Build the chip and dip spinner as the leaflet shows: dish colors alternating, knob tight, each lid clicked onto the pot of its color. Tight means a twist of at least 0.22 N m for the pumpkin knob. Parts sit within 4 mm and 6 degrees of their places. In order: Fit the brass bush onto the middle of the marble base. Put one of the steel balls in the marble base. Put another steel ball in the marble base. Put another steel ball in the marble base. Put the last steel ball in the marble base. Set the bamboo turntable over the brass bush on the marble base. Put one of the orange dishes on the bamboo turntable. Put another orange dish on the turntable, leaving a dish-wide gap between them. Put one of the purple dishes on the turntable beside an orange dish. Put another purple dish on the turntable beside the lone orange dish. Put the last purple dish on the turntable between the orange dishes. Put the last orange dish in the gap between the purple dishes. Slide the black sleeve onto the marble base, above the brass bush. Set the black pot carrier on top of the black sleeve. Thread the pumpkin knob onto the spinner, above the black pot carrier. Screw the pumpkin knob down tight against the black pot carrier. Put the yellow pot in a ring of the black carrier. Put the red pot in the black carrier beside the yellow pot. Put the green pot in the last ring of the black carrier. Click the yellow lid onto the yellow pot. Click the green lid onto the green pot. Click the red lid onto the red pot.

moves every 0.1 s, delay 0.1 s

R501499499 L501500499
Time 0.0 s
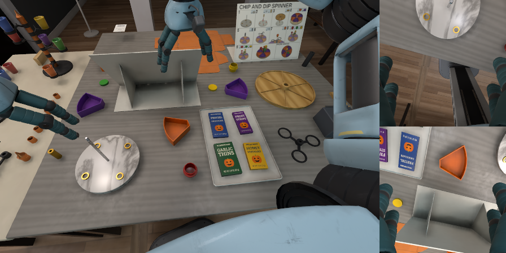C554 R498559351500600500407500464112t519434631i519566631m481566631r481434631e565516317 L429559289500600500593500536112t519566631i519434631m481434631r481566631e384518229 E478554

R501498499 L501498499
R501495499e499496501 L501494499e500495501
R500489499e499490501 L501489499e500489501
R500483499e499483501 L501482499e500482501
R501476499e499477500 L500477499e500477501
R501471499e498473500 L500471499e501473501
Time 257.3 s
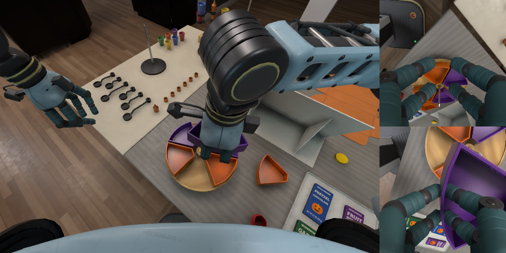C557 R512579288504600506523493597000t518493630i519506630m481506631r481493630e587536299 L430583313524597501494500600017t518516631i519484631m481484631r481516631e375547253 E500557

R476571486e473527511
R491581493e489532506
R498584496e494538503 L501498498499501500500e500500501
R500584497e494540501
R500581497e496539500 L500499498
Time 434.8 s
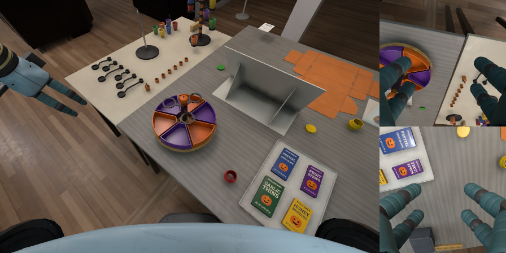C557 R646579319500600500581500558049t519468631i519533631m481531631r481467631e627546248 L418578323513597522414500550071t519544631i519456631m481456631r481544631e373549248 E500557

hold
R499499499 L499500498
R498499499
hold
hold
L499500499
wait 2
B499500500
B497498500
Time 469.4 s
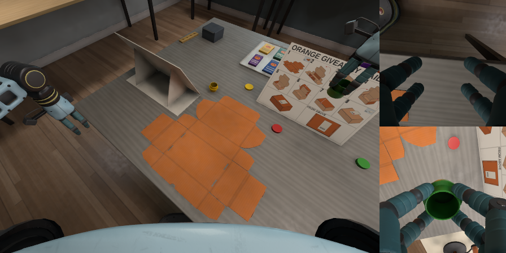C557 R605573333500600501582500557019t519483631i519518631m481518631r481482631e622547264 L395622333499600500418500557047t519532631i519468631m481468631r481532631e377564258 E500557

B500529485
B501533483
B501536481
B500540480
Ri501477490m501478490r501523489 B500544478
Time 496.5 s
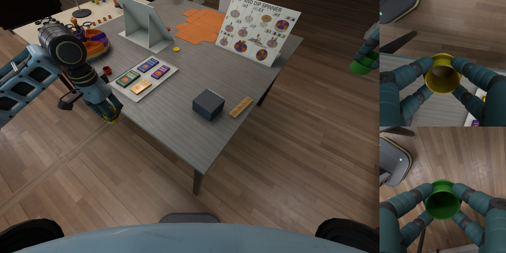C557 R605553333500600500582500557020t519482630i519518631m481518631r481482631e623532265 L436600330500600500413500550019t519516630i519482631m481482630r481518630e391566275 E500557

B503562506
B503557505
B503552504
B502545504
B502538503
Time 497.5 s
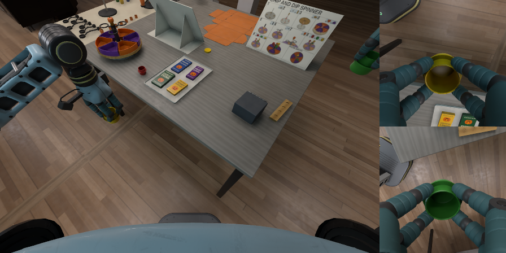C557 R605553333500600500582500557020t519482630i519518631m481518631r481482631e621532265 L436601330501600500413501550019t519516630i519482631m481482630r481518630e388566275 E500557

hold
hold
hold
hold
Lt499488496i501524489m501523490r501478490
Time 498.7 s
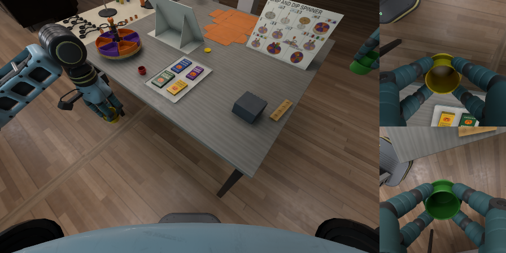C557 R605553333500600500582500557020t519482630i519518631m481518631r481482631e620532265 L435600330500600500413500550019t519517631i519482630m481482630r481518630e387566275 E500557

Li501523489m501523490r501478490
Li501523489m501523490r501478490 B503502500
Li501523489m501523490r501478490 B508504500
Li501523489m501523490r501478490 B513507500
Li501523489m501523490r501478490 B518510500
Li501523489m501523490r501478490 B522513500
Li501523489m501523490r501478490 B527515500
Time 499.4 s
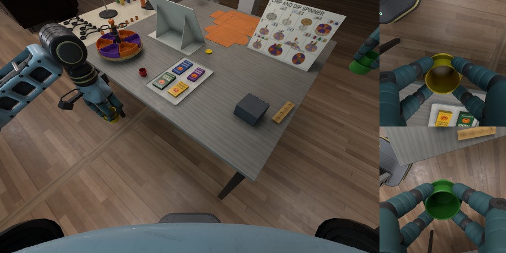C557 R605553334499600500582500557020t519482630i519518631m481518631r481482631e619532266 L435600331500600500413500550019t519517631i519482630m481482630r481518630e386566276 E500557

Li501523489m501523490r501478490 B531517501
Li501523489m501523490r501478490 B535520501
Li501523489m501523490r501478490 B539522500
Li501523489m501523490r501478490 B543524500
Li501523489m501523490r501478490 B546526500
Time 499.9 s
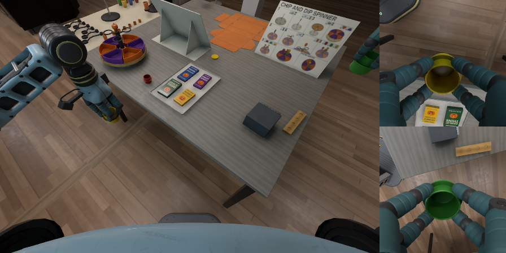C557 R605553333500600501582500557020t519482630i519518631m481518631r481482631e619532266 L435600331500600500413500550019t519517631i519482630m481482630r481518630e386566276 E500557

Li501523489m501523490r501478490 B549528501
Li501523489m501523490r501478490 B552529500
Li501523489m501523490r501478490 B555530500
B558532500
B560534501
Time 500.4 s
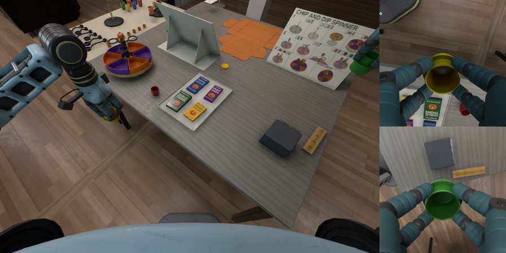C557 R605553333500600500582500557020t519482630i519518631m481518631r481482631e619532266 L435600331500600500413500550019t519517631i519482630m481482630r481518630e387566275 E500557

Ri501484494m501483493r501516494 B561535501
B562535501
B563535500
B564536500
B564536501
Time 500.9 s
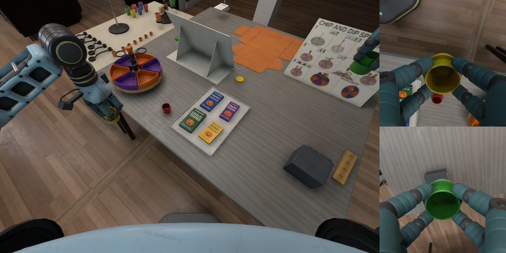C557 R605553333500600500582500557020t519482630i519518631m481518631r481482631e620532265 L436600330500600500413500550019t519517631i519482630m481482630r481518630e387566275 E500557

B564536501
B564535501
B563535500
B562535500
B560534500
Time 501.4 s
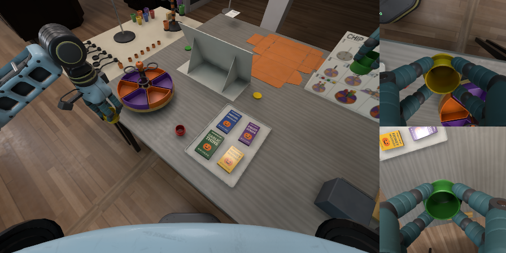C557 R605553333500600500582500557020t519482630i519518631m481518631r481482631e620532265 L436600330500600500413500550019t519517631i519482630m481482630r481518630e387566275 E500557

B558532501
B555531501
B553530500
B550528500
B547526500
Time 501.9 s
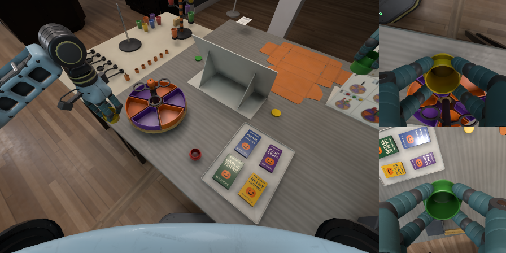C557 R605553333500600500582500557020t519482630i519518631m481518631r481482631e620532265 L435600330500600500413500550019t519517631i519482630m481482630r481518630e387566274 E500557

B544525501
B540523500
B536520500
B532518500
B528515501
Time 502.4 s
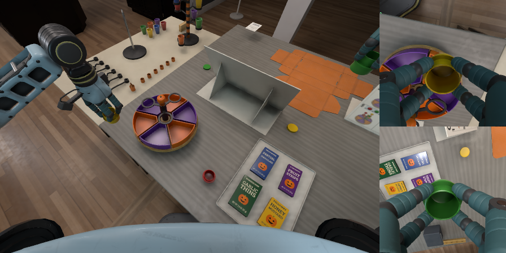C557 R605553333500600500582500557020t519482630i519518631m481518631r481482631e620532265 L436601330500600500413501550019t519517631i519482630m481482630r481518630e387566274 E500557

B523513500
B519510500
B514508500
B509505501
hold
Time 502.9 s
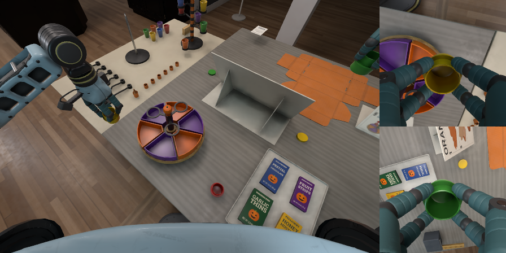C557 R605553333500600500582500557020t519482630i519518631m481518631r481482631e620532265 L436600330500600500413500550019t519517631i519482630m481482630r481518630e387566274 E500557

hold
hold
hold
hold
hold
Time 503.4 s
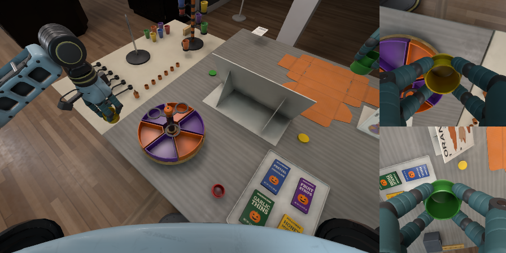C557 R605553333500600501582500557020t519482630i519518631m481518631r481482631e619532266 L435600330500600500413500550019t519517631i519482630m481482630r481518630e386566275 E500557

hold
Rt499511496i501484494m501483493r501516494
Ri501484494m501483493r501516494
Ri501484494m501483493r501516494
Ri501484494m501483493r501516494
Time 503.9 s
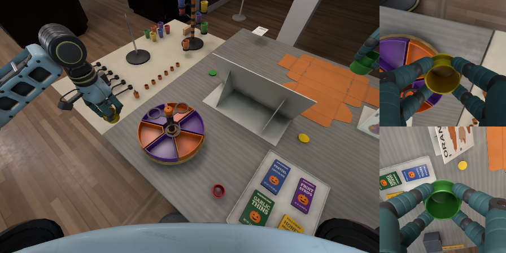C557 R605553333500600500582500557020t519482630i519518631m481518631r481482631e619532265 L435600330500600500413500550019t519517631i519482630m481482630r481518630e387566275 E500557

Ri501484494m501483493r501516494
Ri501484494m501483493r501516494
Ri501484494m501483493r501516494
Ri501484494m501483493r501516494 L500494499
Ri501484494m501483493r501516494 L501482499e500488505
Ri501484494m501483493r501516494 L509473503500503500500e504478514
Ri501484494m501483493r501516494 L528473510500510500500e514473527
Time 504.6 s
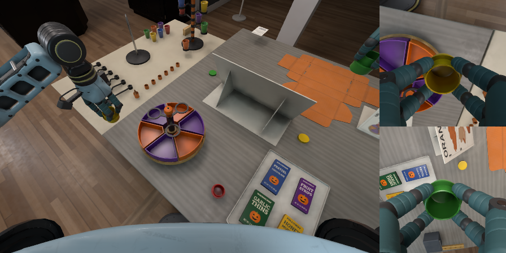C557 R605553333500600500582500557020t519482630i519518631m481518631r481482631e620532265 L436599330500600500413500550019t519517631i519482630m481482630r481518630e387566275 E500557

Ri501484494m501483493r501516494 L547481518500517500500e526474538
Ri501484494m501483493r501516494 L561489524500522500500e538477545
Ri501484494m501483493r501516494 L568495528500524500500e547480546
Ri501484494m501483493r501516494 L571498528500525499500e554485544
Ri501484494m501483493r501516494 L572499528501525499500e559489540
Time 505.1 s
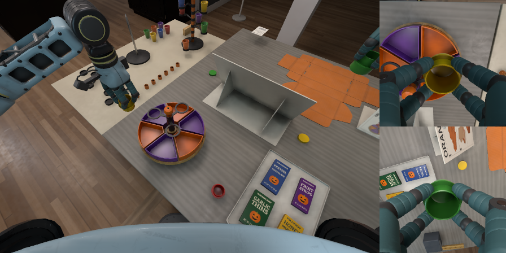C557 R605553333500600500582500557020t519482630i519518631m481518631r481482631e619532265 L453592337500600499426501567019t519517631i519482630m481482630r481518630e397556289 E500557

Ri501484494m501483493r501516494 L572499528501525499500
Ri501484494m501483493r501516494 L571502528501525499500
Ri501484494m501483493r501516494 L570508527501525499500
Ri501484494m501483493r501516494 L561520523501522499500
Ri501484494m501483493r501516494 L544537516502516499500
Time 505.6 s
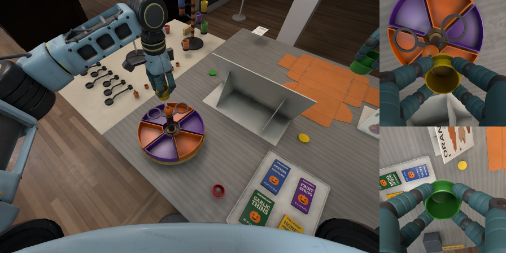C557 R605553333500600500582500557020t519482630i519518631m481518631r481482631e619532265 L481592349500600498453502588019t519517631i519482630m481482630r481518630e422552303 E500557

Ri501484494m501483493r501516494 L525548509
Ri501484494m501483493r501516494 L510549503502504499500
Ri501484494m501483493r501516494 L503539500
Ri501484494m501483493r501516494 L500524499
Ri501484494m501483493r501516494
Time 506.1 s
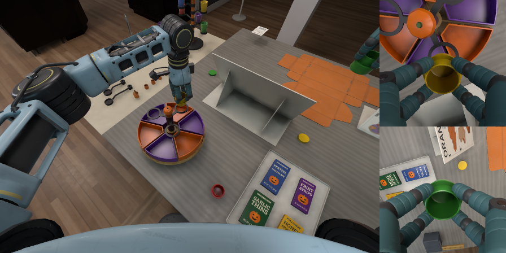C557 R605553333500600500582500557020t519482630i519518631m481518631r481482631e619531265 L492608353500600498466501594019t519517631i519482630m481482630r481518630e434558304 E500557

Ri501484494m501483493r501516494
Ri501484494m501483493r501516494 L499501498
Ri501484494m501483493r501516494
Ri501484494m501483493r501516494 Lt500486494i500522490m500522490
Ri501484494m501483493r501516494 L498501499
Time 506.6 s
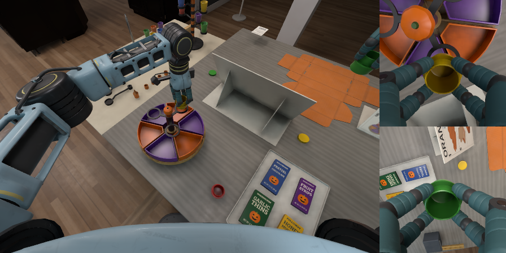C557 R605553333500600500582500557020t519482630i519518631m481518631r481482631e619532265 L492611354500600499466501594019t519517631i519482630m481482630r481518630e434559304 E500557

Ri501484494m501483493r501516494 L498503499
Ri501484494m501483493r501516494 L498506499500500501500
Ri501484494m501483493r501516494 L498507499
Ri501484494m501483493r501516494 L498507499
Ri501484494m501483493r501516494 L498506499
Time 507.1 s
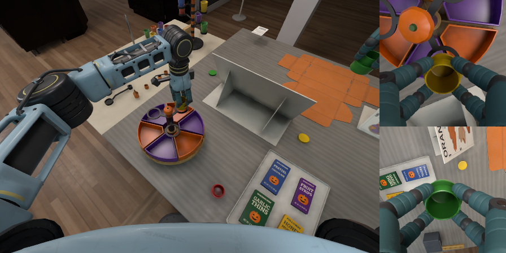C557 R605553333500600500582500557020t519482630i519518631m481518631r481482631e619532265 L492612354500600499466501594018t519516630i519482630m481482630r481518630e434560304 E500557

Ri501484494m501483493r501516494 L498506498
Ri501484494m501483493r501516494 L499507498
Ri501484494m501483493r501516494 L499507498
Ri501484494m501483493r501516494 L499507499
Ri501484494m501483493r501516494 L499507499
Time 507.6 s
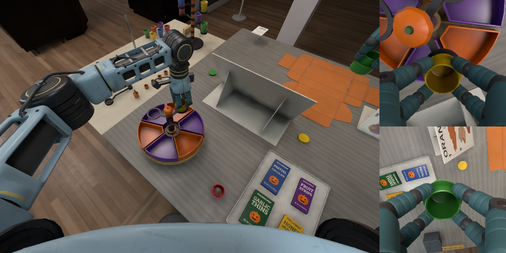C557 R605553333500600500582500557020t519482630i519518631m481518631r481482631e619532265 L492615353499600499466501594018t519516630i519482630m481482630r481518630e434561304 E500557

Ri501484494m501483493r501516494 L499507499
Ri501484494m501483493r501516494 L499507499
Ri501484494m501483493r501516494 L499506499
Ri501484494m501483493r501516494 L499506499
Ri501484494m501483493r501516494
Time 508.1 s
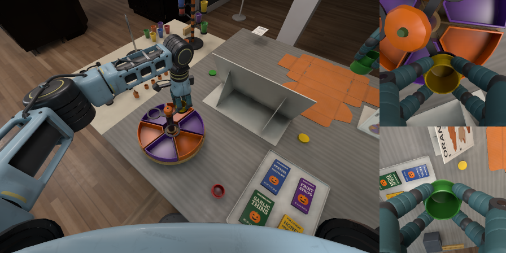C557 R605553333500600500582500557020t519482630i519518631m481518631r481482631e619532265 L492618354499600499466501594018t519516630i519482630m481482630r481518630e434563304 E500557

Ri501484494m501483493r501516494
hold
hold
L499500499
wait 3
L499499499
hold
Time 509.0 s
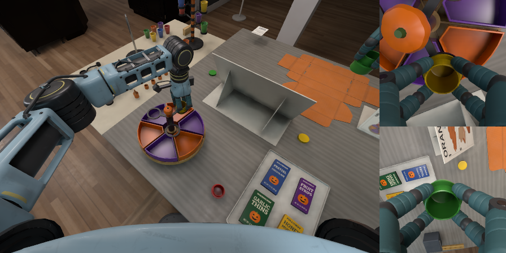C557 R605553333500600500582500557020t519482630i519518631m481518631r481482631e619532265 L492619354499600499466501594018t519516630i519482630m481482630r481518630e434563304 E500557

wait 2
Lt499488495i500519492m500519492r500481492
Lt500495498i500508497m500508497r500492497
Lt500501500i500499500m500499500r500501500
Lt500503500i500497500m500497500r500503500
Lt500504500i500496500m500496500r500504500
Lt500514500i500488500m500487500r500513500
Lt499516500i500486500m500486500r500513500
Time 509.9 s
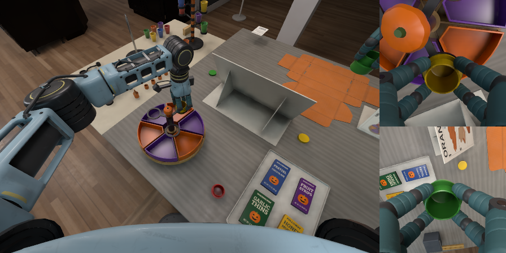C557 R605553333500600500582500557020t519482630i519518631m481518631r481482631e619532265 L492619354499600499466501594026t519520630i519478631m481478631r481522630e434563304 E500557

Lt499510500i500491500m500491500r500509500
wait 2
Lt500499501r500500501
L499489498
L499476497
L504462488
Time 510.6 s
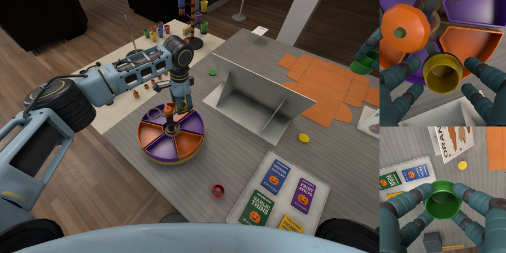C557 R605553333500600500582500557020t519482630i519518631m481518631r481482631e619532265 L492618354499600499466501594048t519532631i519468631m481468631r481532631e434563304 E500557

L510455476
L519456457
L527462442
L532472430e503496501
L535480424e507491502
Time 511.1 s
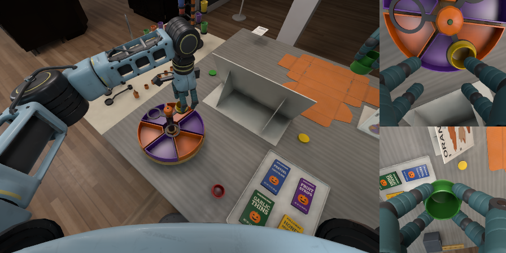C557 R605553333500600500582500557020t519482630i519518631m481518631r481482631e619532265 L497603343499600500466500594048t519532631i519468631m481468631r481532631e432558304 E500557

L536489421e513489503
L536496420
L535510421
L534524425498500499500
L530543434
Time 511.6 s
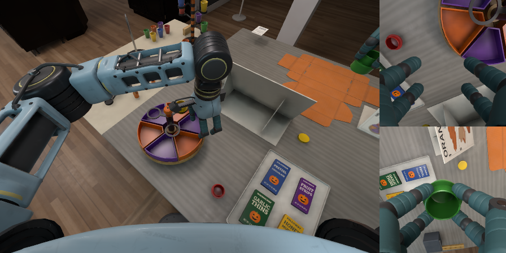C557 R605552333500600500582500557020t519482630i519518631m481518631r481482631e619531265 L511598314499600501466499594048t519532631i519468631m481468631r481532631e437556305 E500557

L526557443
L522567451
L519572455
L517574458
L516572461
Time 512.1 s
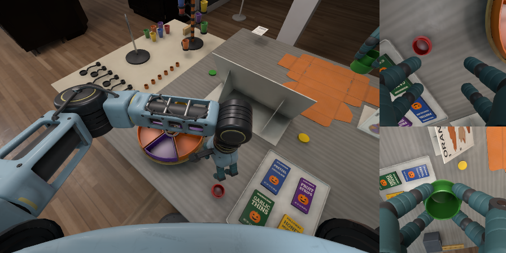C557 R605552333500600500582500557020t519482630i519518631m481518631r481482631e619531266 L522620292499600499465500594048t519532631i519468631m481468631r481532631e447567303 E500557

L513564470
L508553481
L503536490
hold
L499508498
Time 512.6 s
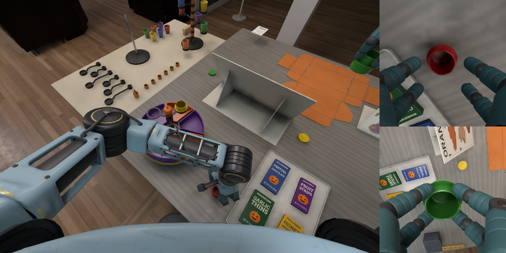C557 R605552333500600500582500557020t519482630i519518631m481518631r481482631e619531266 L527644281499600499466501594048t519532631i519468631m481468631r481532631e453578298 E500557

hold
hold
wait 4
L498500499
hold
hold
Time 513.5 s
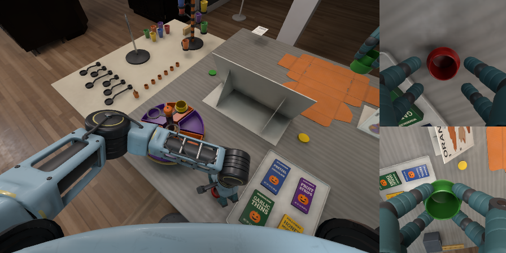C557 R605552333500600500582500557020t519482630i519518631m481518631r481482631e619531266 L527646281500600499466501594048t519532631i519468631m481468631r481532631e453579297 E500557

hold
L499506499501500500500
L499513499
L499518499
L499518499501500499500
L499513499
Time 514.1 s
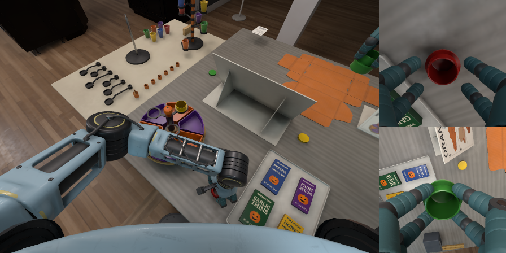C557 R605552333500600500582500557020t519482630i519518631m481518631r481482631e619531266 L527649281500600499466500594048t519532631i519468631m481468631r481532631e453581296 E500557

hold
hold
hold
hold
Lt500495500i500505501m500505501r500495500
hold
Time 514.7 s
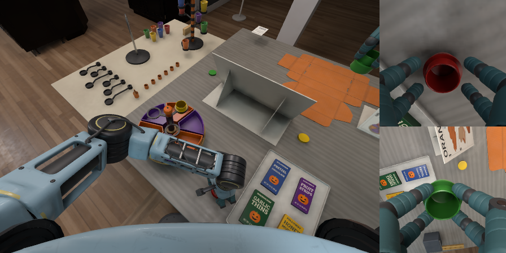C557 R605552333500600500582500557020t519482630i519518631m481518631r481482631e619531266 L527653281500600500466500594048t519532631i519468631m481468631r481532631e453582296 E500557

Lt500495500r500495500
Lt500494500i500505500m500505500r500494500
Lt500494500i500506500m500506500r500494500
Lt500494500i500506500m500506500r500494500
Lt500494500i500506500m500506500r500494500
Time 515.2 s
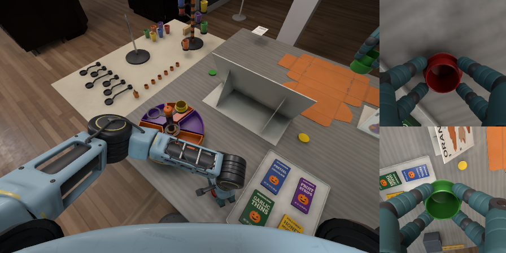C557 R605552333500600500582500557020t519482630i519518631m481518631r481482631e619531266 L527653281500600500466500594032t519523631i519475631m481475631r481524631e453582296 E500557

Lt500494500i500506500m500506500r500494500
Lt500494500i500506500m500506500r500494500
Lt500498499i500503499m500503499r500497499
Lt500493497i500512496m500512496r500489496
Lt500487494i500520491m500521491r500480491
Lt500483493i500525489m500526489r500475489
